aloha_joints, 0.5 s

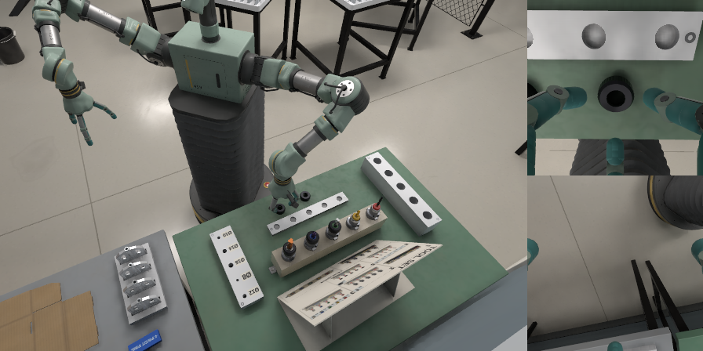R joints -25 134 20 118 -79 74 107, 397 -335 238, 0 0 -100, 0 100 0, 142, tips 0 -82 147, 71 41 147, -71 41 147. L joints -50 119 21 120 -106 62 16, 376 391 54, -1 0 -100, 97 -25 -1, 59, tips 0 37 146, 33 -19 146, -32 -19 146. Torso joints 337. Base. Camera 972 519 1044, -56 -18 -80, -32 95 1
[-0.875, 2.074, 0.363, 2.087, -1.849, 1.085, 0.272, 0.41, 0.000, 0.037, 0.146, 0.033, -0.019, 0.146, -0.032, -0.019, 0.146, -0.435, 2.340, 0.348, 2.060, -1.373, 1.298, 1.867, 1.00, 0.000, -0.082, 0.147, 0.071, 0.041, 0.147, -0.071, 0.041, 0.147, 0.337, 0.000, 0.000, 0.000]

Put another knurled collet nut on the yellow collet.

[-0.979, 2.087, 0.382, 2.056, -1.882, 1.012, 0.321, 0.34, 0.000, 0.031, 0.146, 0.028, -0.016, 0.146, -0.027, -0.016, 0.146, -0.437, 2.340, 0.348, 2.058, -1.372, 1.298, 1.866, 1.00, 0.000, -0.082, 0.147, 0.071, 0.041, 0.147, -0.071, 0.041, 0.147, 0.337, 0.000, 0.000, 0.000]
